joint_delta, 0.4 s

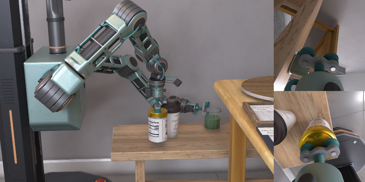R joints 135 -15 53 99 35 -36 28, 427 85 610, 0 -1 -100, 0 -100 1, 0. L joints 75 50 45 64 -58 -10 22, 689 378 507, 82 -57 0, 9 13 99, 40. Torso joints 292. Camera 324 -1628 1182, 1 96 -27, 100 -2 -2

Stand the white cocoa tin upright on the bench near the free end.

R507499521521501510524500 L508508487526492488487500
